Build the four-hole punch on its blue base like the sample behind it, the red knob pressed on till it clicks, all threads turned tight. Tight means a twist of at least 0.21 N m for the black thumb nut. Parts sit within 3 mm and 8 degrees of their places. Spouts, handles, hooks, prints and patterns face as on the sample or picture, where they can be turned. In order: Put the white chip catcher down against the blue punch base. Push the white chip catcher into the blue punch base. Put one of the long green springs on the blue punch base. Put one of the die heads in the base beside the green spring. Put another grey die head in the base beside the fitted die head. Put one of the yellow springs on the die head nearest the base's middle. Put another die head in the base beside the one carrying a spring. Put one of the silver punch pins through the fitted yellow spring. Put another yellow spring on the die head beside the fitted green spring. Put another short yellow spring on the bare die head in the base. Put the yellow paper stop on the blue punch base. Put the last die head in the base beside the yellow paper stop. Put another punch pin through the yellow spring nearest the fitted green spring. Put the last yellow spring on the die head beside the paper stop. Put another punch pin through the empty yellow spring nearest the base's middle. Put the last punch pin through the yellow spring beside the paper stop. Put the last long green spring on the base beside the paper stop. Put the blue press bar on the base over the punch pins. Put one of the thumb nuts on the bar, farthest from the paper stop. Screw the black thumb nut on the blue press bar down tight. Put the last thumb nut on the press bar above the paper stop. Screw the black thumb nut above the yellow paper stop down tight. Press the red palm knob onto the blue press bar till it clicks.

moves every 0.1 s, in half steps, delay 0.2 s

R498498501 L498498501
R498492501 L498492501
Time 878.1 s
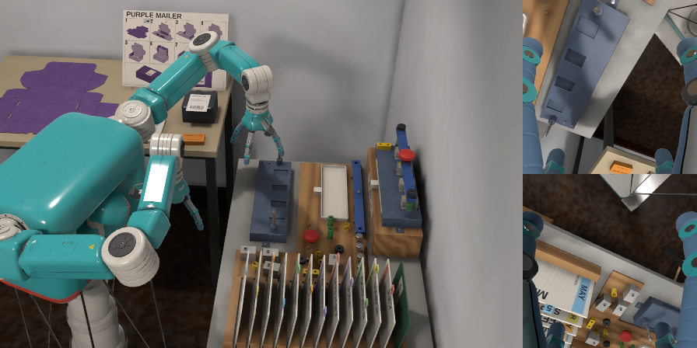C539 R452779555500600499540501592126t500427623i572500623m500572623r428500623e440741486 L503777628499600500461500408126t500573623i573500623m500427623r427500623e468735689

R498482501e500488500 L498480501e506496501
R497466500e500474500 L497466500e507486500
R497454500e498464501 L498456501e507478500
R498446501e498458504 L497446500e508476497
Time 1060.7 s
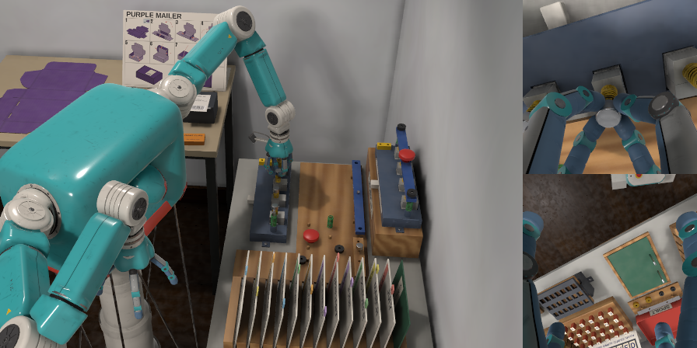C539 R443749473499600500598501519126t500427623i572500623m500572623r428500623e409728419 L520827663499600499457501590014t500513622i515500622m500486622r487500623e488712685

Lm503519489r517500491
L500498500m503519489
Lt501491495i485500492m502515492r513500493
Lt500497499i495500498m501505498r505500498
Lt500501500i501500500m500499500r499500500
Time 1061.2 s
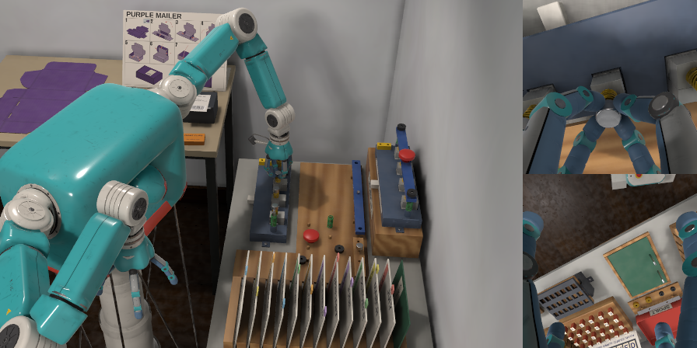C539 R443749473499600500598501519126t500427623i572500623m500572623r428500623e409728419 L520828663499600499456501590016t500514623i516500623m500485623r487500623e489713684

Lt500502500i502500500m500498500r498500500
Lt500503500i503500500m500497500r497500500
Lt500504500i504500500m500496500r496500500
Lt500504500i504500500m500496500r494500500
Lt500503500i502500500
Lt500502500i501500500
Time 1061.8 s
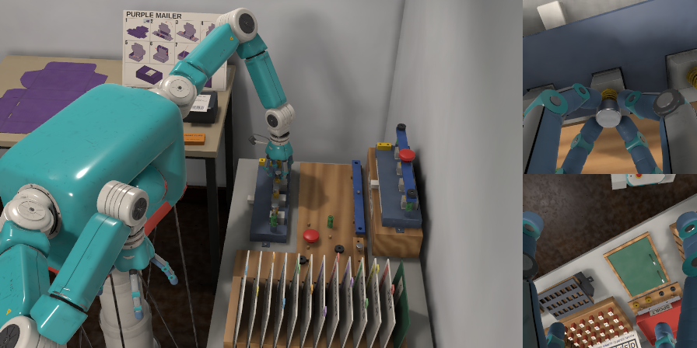C539 R443749473499600500598501519126t500427623i572500623m500572623r428500623e409728419 L520828663499600499456501590025t500519623i520500623m500481623r482500623e489713684

hold
hold
Lm500499500
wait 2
L500496500
L498486501
L499472498
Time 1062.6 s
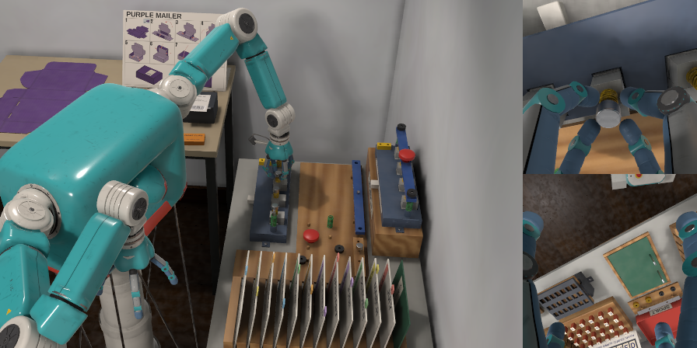C539 R443749473499600500598501519126t500427623i572500623m500572623r428500623e409728419 L520828663499600499456501590029t500521623i521500623m500479623r479500623e489713684

L506458491500498500500
L516452478500496500500
L535468454500492500500
L551488432500486500500
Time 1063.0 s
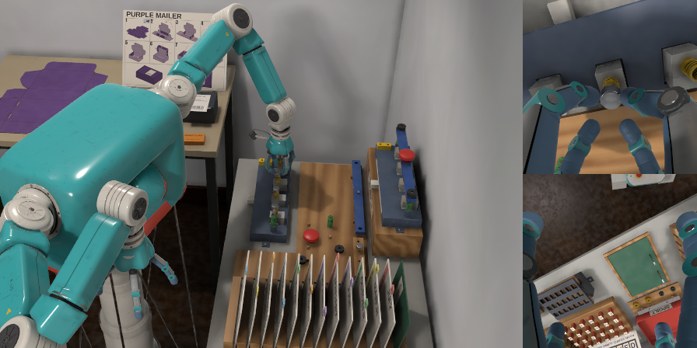C539 R443749473499600500598501519126t500427623i572500623m500572623r428500623e409728419 L522820661499600499455501589029t500521623i521500623m500479623r479500623e485710686

L561498422500484500500e568518461
L562498419500484500500e572516453
L561494422502484499500e567518452
L557498422502484499500
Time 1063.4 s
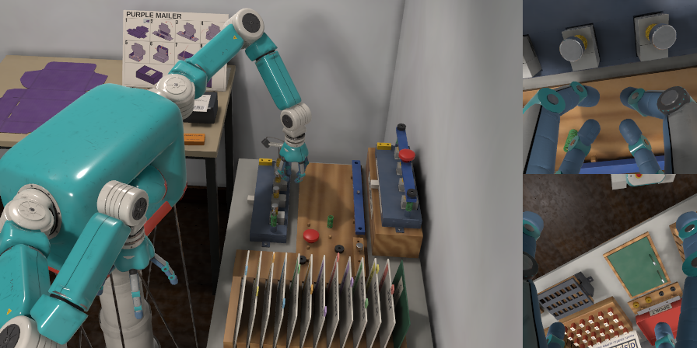C539 R443749473499600500598501519126t500427623i572500623m500572623r428500623e409728419 L535819644499600499446500584029t500521623i521500623m500479623r479500623e497713679

L558500421500484500500
L560500420500484500500
L562498419499484498500
L560496420499484498500
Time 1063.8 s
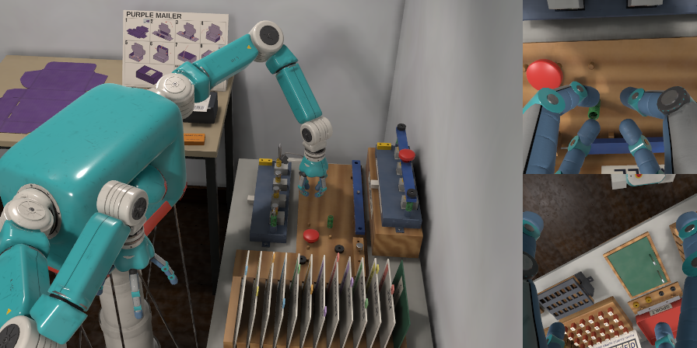C539 R443749473499600500598501519126t500427623i572500623m500572623r428500623e409728419 L548819627499600500435499576029t500521623i521500623m500479623r479500623e511718667

L558496421500484500500e548518427
L558498421500484500500e544518422
L558498421502484499500
L557498422502484499500
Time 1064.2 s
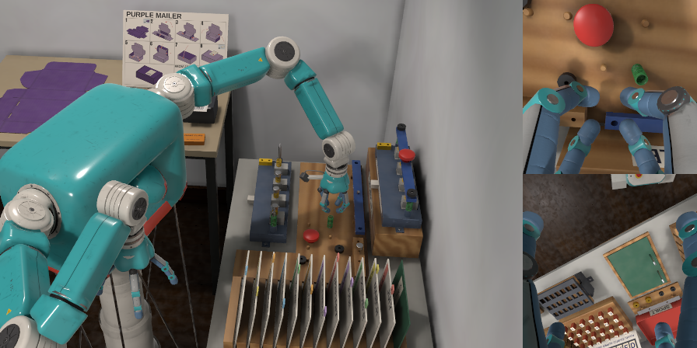C539 R443749473499600500598501519126t500427623i572500623m500572623r428500623e409728419 L562819609499600500426500568029t500521623i521500623m500479623r479500623e521722651

L552498429499486498500
L546498438499488498500
L534498455500490500500
L518498474500494500500
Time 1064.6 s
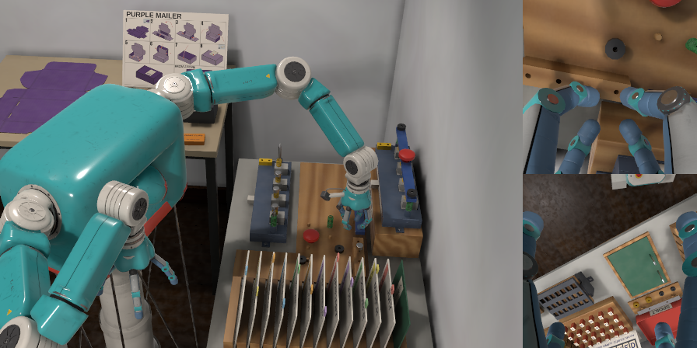C539 R443749473499600500598501519126t500427623i572500623m500572623r428500623e409728419 L574820593500600500419500559029t500521623i521500623m500479623r479500623e527729634

L507496490
L502496499
hold
hold
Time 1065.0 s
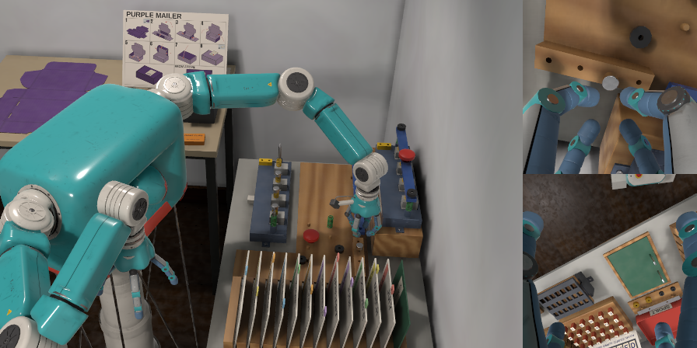C539 R443749473499600500598501519126t500427623i572500623m500572623r428500623e409728419 L576820589499600500418499557029t500521623i521500623m500479623r479500623e528731630

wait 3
L498498504
hold
hold
L498496501
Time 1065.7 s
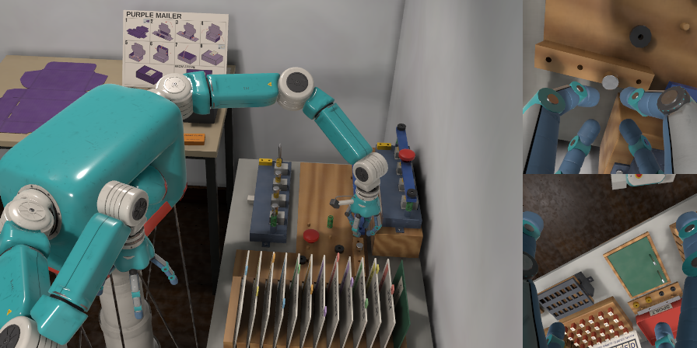C539 R443749473499600500598501519126t500427623i572500623m500572623r428500623e409728419 L576820590500600500418500557029t500521623i521500623m500479623r479500623e528731630

hold
L498502501
L498512501
L499528498
L499544498499500498500e503526480
L500550500e500528480
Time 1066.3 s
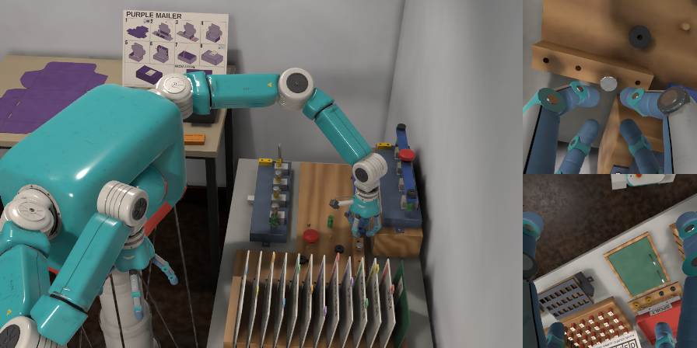C539 R443749473499600500598501519126t500427623i572500623m500572623r428500623e409728419 L576822590500600500418500557029t500521623i521500623m500479623r479500623e528733630

L498546501e499536486
L498536501t500496500i496500500m500504500r505500500
L498524501
L498512501t500496500i496500500m500504500r505500500
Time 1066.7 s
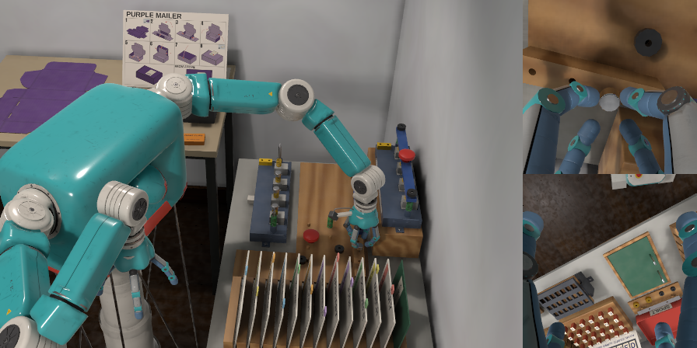C539 R443749473499600500598501519126t500427623i572500623m500572623r428500623e409728419 L576833590500600500418500557028t500521623i521500623m500479623r479500623e528740626

Lt500496500i496500500m500505500r506500500
Lt500496500i496500500r505500500
L500496500t500496500i495500500m500505500r506500499
Lt500499500i497500499m500503499r505500498
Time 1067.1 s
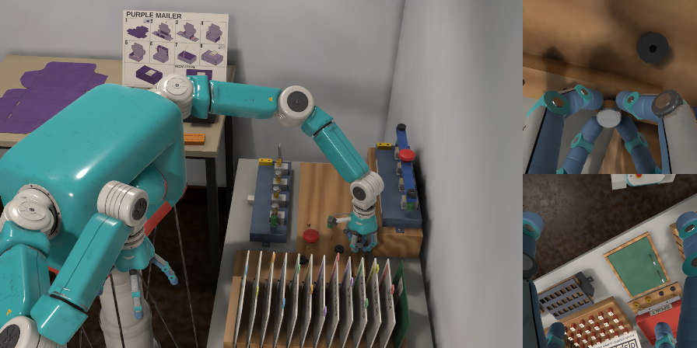C539 R443749473499600500598501519126t500427623i572500623m500572623r428500623e409728419 L576836590500600500418500557018t500515623i516500623m500484623r485500624e528741626

Lt500494496i489500494m500511494r512500493
Lt500489493i483500489m500518489r519500489
Lt500487493i481500489m500519489r520500488
hold
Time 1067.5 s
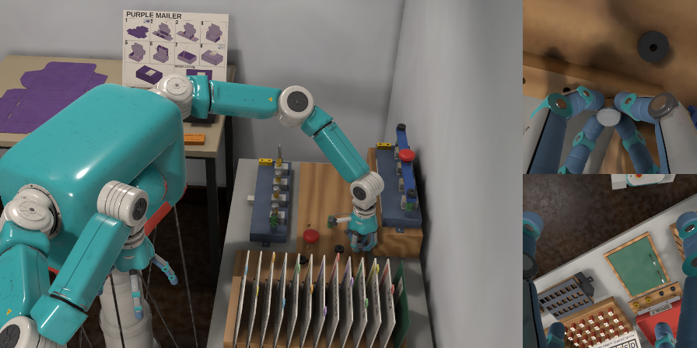C539 R443749473499600500598501519126t500427623i572500623m500572623r428500623e409728419 L576836590500600500418500557015t500514623i515500623m500485623r487500623e528741625

L498490501
L498480501t500489494
L497460502
L495440506
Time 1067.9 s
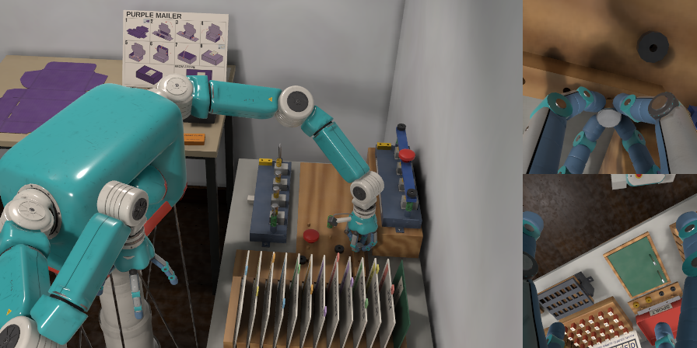C539 R443749473499600500598501519126t500427623i572500623m500572623r428500623e409728419 L576835590500600500418500557014t500513622i514500622m500486623r487500623e528740626

L483440528
Re502500499 L464462559e489450566
Re502500499 L453478580e482454579
L449484588e474464582
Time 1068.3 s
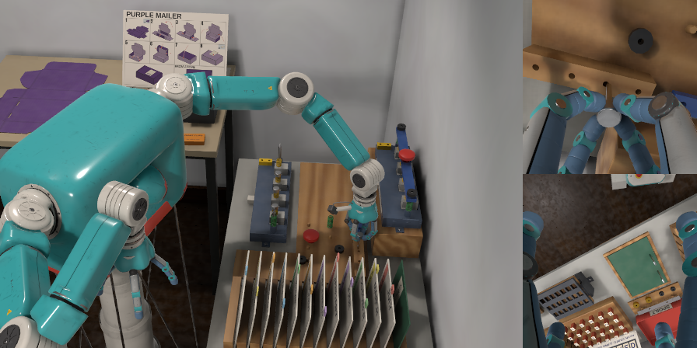C539 R443749473499600500598501519126t500427623i572500623m500572623r428500623e409728419 L574824594501600500418501557014t500513622i514500622m500486623r487500623e527730636

L447486587e469468578
L449484586
L449484586
L449486588
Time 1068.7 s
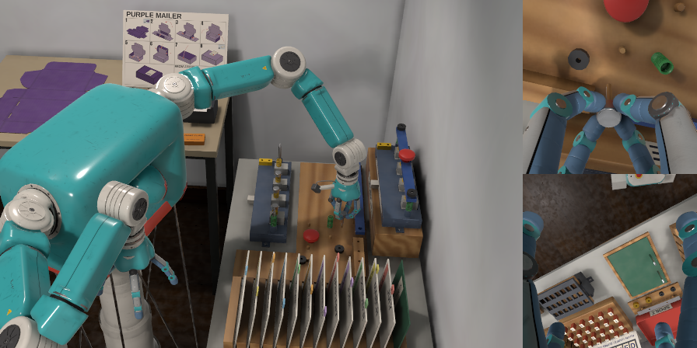C539 R443749473499600500598501519126t500427623i572500623m500572623r428500623e409728419 L563821613500600500418501557014t500513622i514500622m500486623r487500623e520722654

L449484588
L449484586
L449486586
L449486588
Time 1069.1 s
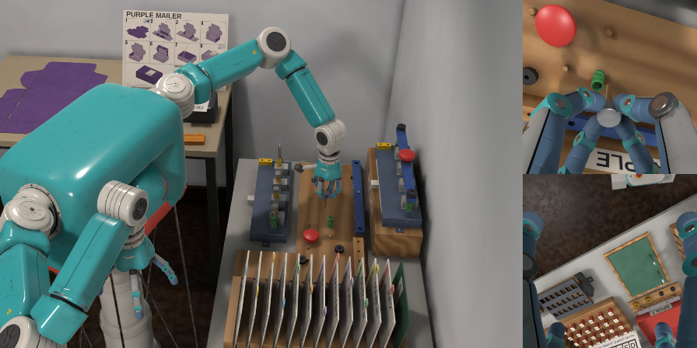C539 R443749473499600500598501519126t500427623i572500623m500572623r428500623e409728419 L552818632500600500418501557014t500513622i514500622m500486623r487500623e508717670

L449484588
L449484586
L449484586501498502500
L449486586
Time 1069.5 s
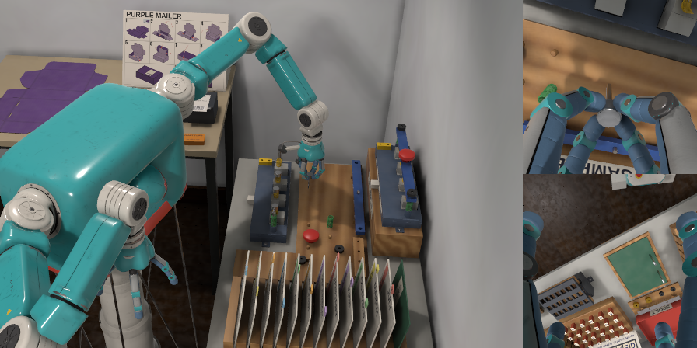C539 R443749473499600500598501519126t500427623i572500623m500572623r428500623e409728419 L541815651500600500418501557014t500513622i514500622m500486623r487500623e493712681

L449486586
L449486586
L453488580e438488521
L458492571e449492516
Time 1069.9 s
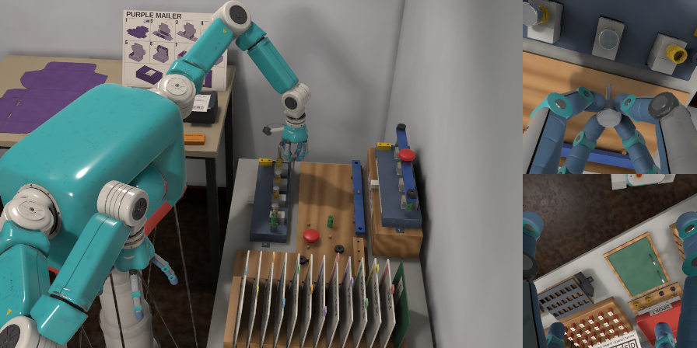C539 R443749473499600500598501519126t500427623i572500623m500572623r428500623e409728419 L529812670500600500417500556014t500513622i514500622m500486623r487500623e479707687

L472502549
L485514524
L496514505502500499500
L502506499
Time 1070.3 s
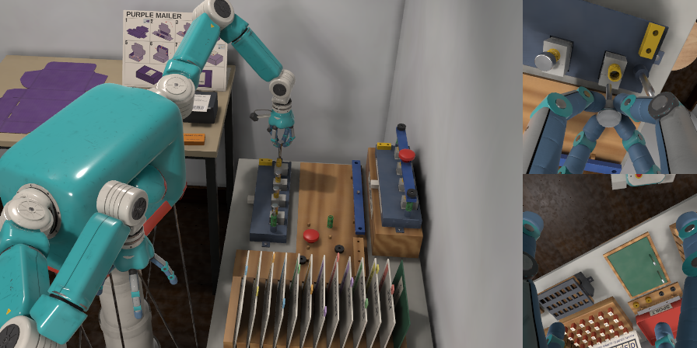C539 R443749473499600500598501519126t500427623i572500623m500572623r428500623e409728419 L522812683500600500417500556014t500513622i514500622m500486623r487500623e473706689

hold
L498498501
hold
L499502498
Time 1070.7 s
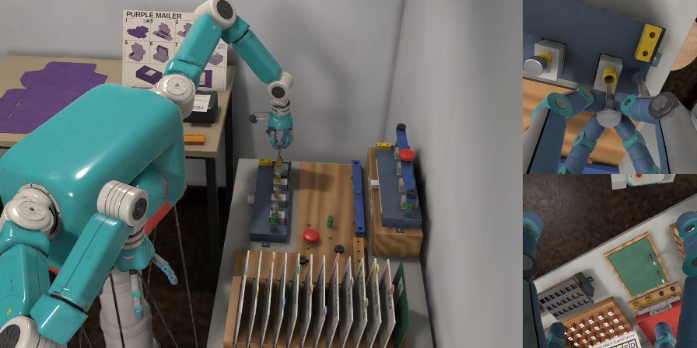C539 R443749473499600500598501519126t500427623i572500623m500572623r428500623e409728419 L522814683500600500417500556014t500513622i514500622m500486623r487500623e474706689

L498508497
L497516500
L498526501
L500526500
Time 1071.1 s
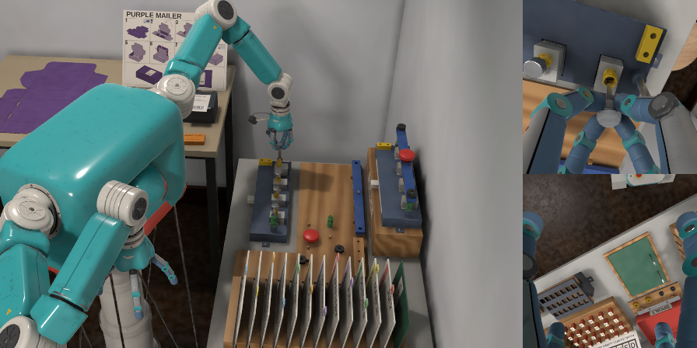C539 R443749473499600500598501519126t500427623i572500623m500572623r428500623e409728419 L521816683500600500417500556014t500513622i514500622m500486623r487500623e475707689

L500520500
L498516501
L498514501
L500508500
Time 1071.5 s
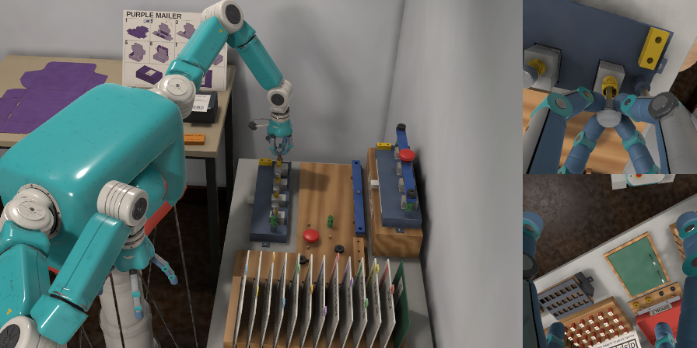C539 R443749473499600500598501519126t500427623i572500623m500572623r428500623e409728419 L521821683500600500417500556014t500513622i514500622m500486623r487500623e480709688

L500502500
hold
hold
hold
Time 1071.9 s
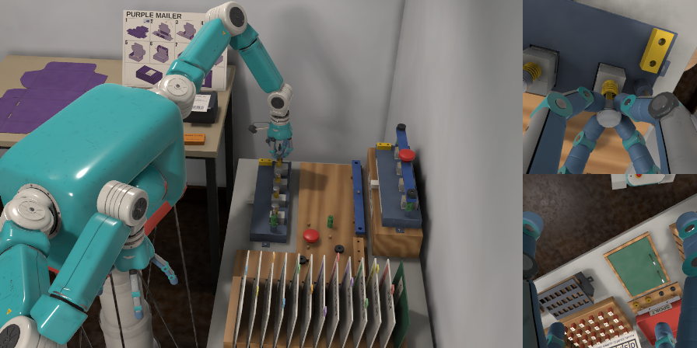C539 R443749473499600500598501519126t500427623i572500623m500572623r428500623e409728419 L521823683500600501417500556014t500513622i514500622m500486623r487500623e481709687

hold
hold
L499496498
hold
L500498500
L500498500
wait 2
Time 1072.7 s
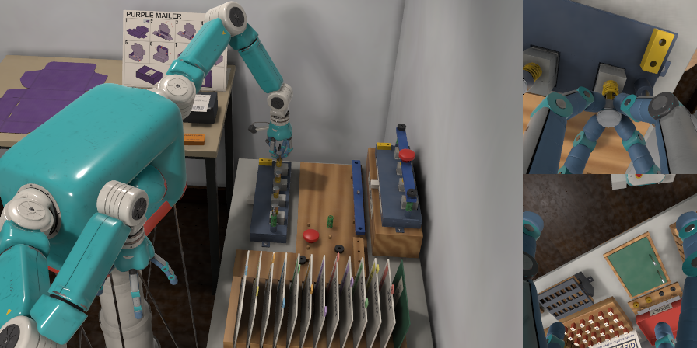C539 R443749473499600500598501519126t500427623i572500623m500572623r428500623e409728419 L521823683500600501417500556014t500513622i514500622m500486623r487500623e481709687

L498506501
L498516501
L500520500
L500516500502500499500
L497508500
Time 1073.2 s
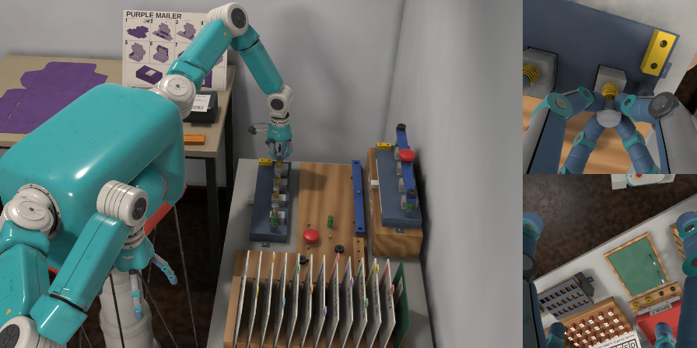C539 R443749473499600500598501519126t500427623i572500623m500572623r428500623e409728419 L521826683500600501417500556014t500513622i514500622m500486623r487500623e484711686

hold
hold
L500498500
Lt500491495i486501493m500514493r515501492
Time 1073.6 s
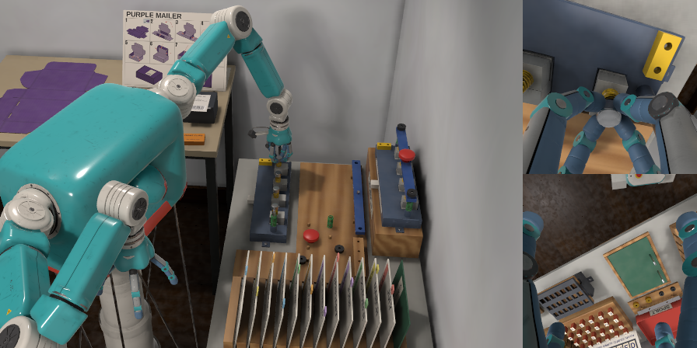C539 R443749473499600500598501519126t500427623i572500623m500572623r428500623e409728419 L521828683501600501417500556014t500513622i514500622m500486623r487500623e485711686

Lt500497499i495500498m500505498r505500498
Lt500501500i501500500m500499500r499500500
Lt500502500i502500500m500498500r498500500
Lt500503500i503500500m500497500r497500500
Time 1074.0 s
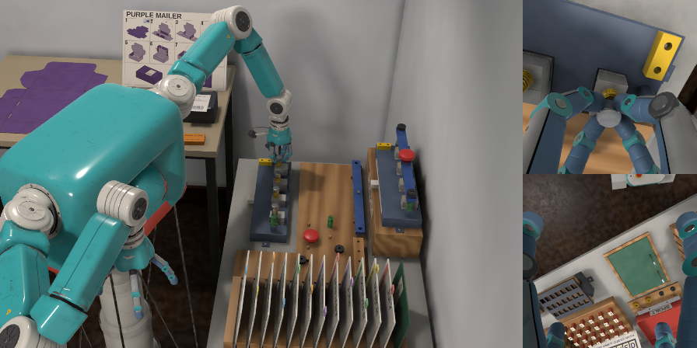C539 R443749473499600500598501519126t500427623i572500623m500572623r428500623e409728419 L521828683501600501417500556016t500514623i515500623m500485623r486500623e485711686

Lt500504500i504500500m500496500r496500500
Lt500505500i504500500m500496500r494500500
hold
Lm500498500r497500500
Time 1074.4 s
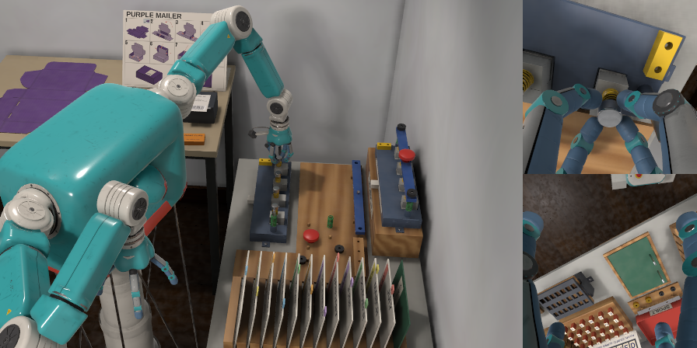C539 R443749473499600500598501519126t500427623i572500623m500572623r428500623e409728419 L521828683501600501417500556025t500519623i519500623m500481623r482500623e485711686

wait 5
L500496500
L500486500
L500474500r501500499
L506460491500502500500t500497499i495500498m500506498r507500497
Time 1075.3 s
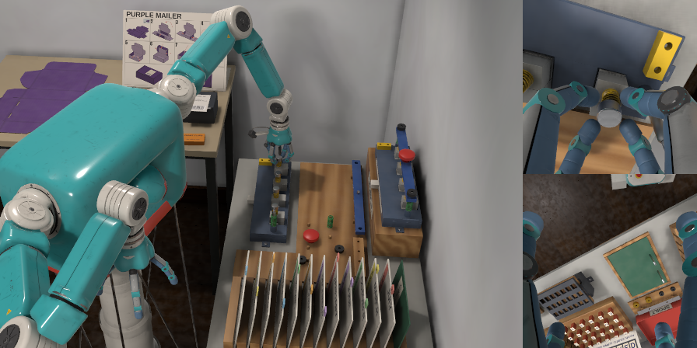C539 R443749473499600500598501519126t500427623i572500623m500572623r428500623e409728419 L521827683501600501417500556028t500521623i521500623m500479623r479500623e484711686

L515454476t500499500i499500500m500501500r501500500
L528470451500502500500t500496499i494500498m500506498r506500498
L546492428498504501500t500492497i488500495m500512495r512500495
L555502416498506501500t500501501i502500501m500498501r498500501
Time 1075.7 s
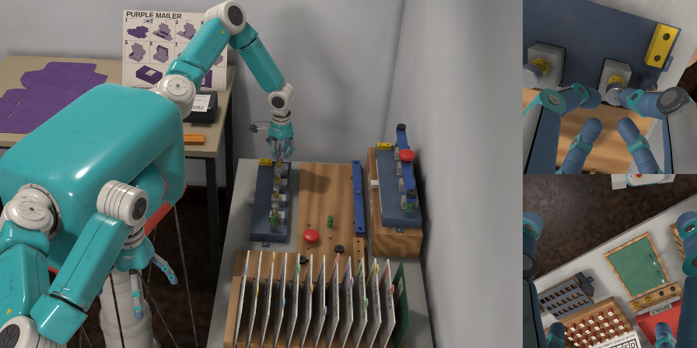C539 R443749473499600500598501519126t500427623i572500623m500572623r428500623e409728419 L524820679501600501418500557024t500519622i519500622m500482622r482500622e481709687

L554504415500506500500
L551504414500506500500
L552504416
L552506416500504500500
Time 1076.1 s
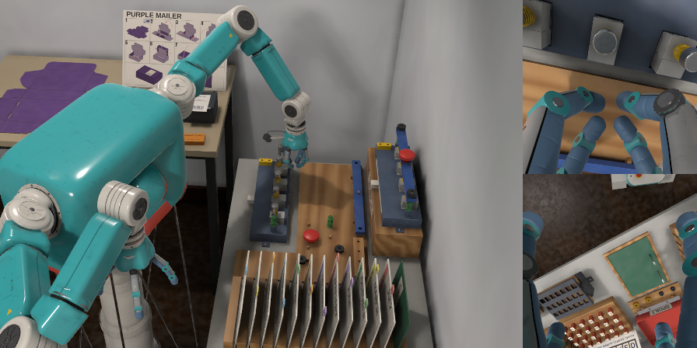C539 R443749473499600500598501519126t500427623i572500623m500572623r428500623e409728419 L536820661500600501421500561023t500519623i518500622m500482622r483500622e494713681

L554506415498506501500
L552504416497506500500
L550502417499506498500
L548502424500506500500
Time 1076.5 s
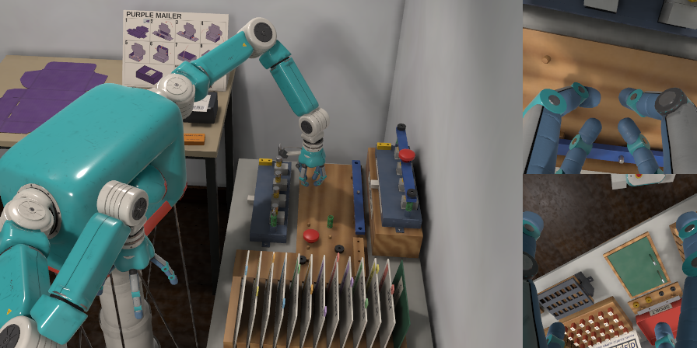C539 R443749473499600500598501519126t500427623i572500623m500572623r428500623e409728419 L549822640500600500423500564026t500520623i520500623m500480623r481500623e507718671

L541504432500504500500
L528502451
L517498472499502498500
L506498488
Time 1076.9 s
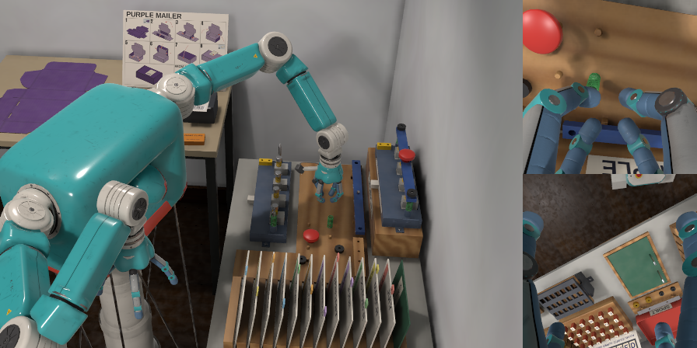C539 R444749473499600500598501519126t500427623i572500623m500572623r428500623e409728419 L557824626500600500425500567026t500520623i520500623m500480623r481500623e516723661

hold
L498498501500500500500
hold
hold
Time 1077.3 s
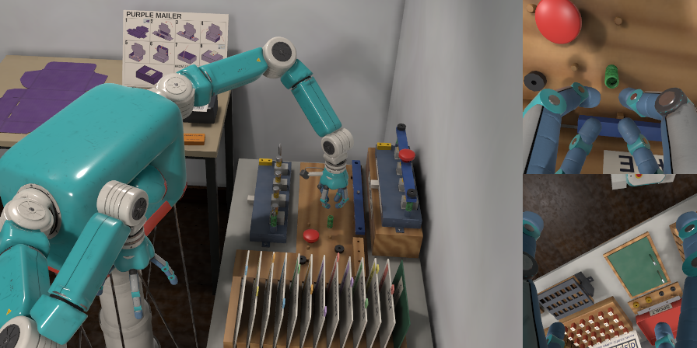C539 R443749473499600500598501519126t500427623i572500623m500572623r428500623e409728419 L559824623500600500426500567026t500520623i520500623m500480623r481500623e517724660

hold
hold
L500498503
hold
L498496501
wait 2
L498508501
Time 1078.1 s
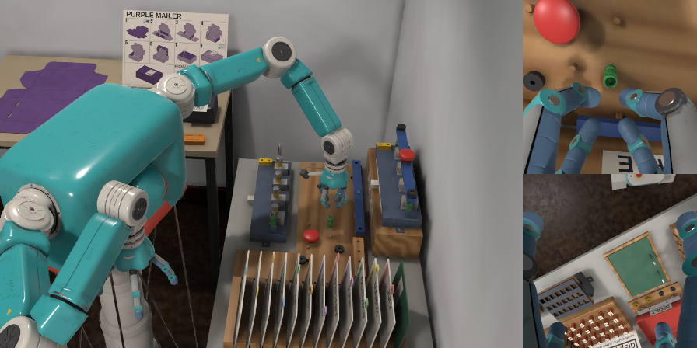C539 R443749473499600500598501519126t500427623i572500623m500572623r428500623e409728419 L559824624500600500426500567026t500520623i520500623m500480623r481500623e516723660

L498520501
L498538501
L498550501
L500550503e513530480
